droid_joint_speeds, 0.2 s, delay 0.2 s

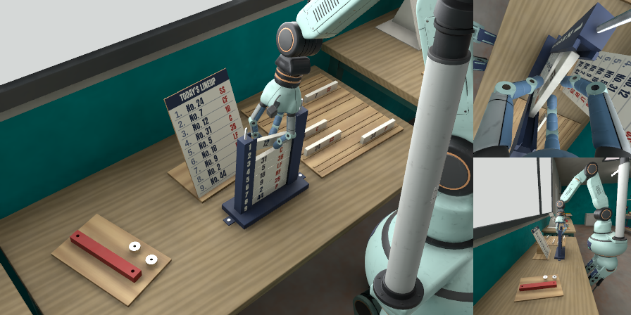R joints -11 11 126 21 36 -7, 355 131 210, -1 24 -97, 100 2 0, 32, tips 0 -25 146, 20 12 146, -21 12 146. Torso joints 282. Base. Camera -317 796 1036, 55 -47 -69, -62 -78 3

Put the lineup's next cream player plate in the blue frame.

[0.00, 0.00, 0.00, 0.00, 0.00, -0.01, 0.85, 0.000, 0.055, 0.000, -0.042, -0.025, -0.001, 0.047, -0.027, -0.001, 0.000, 0.000, 0.000, 0.00]
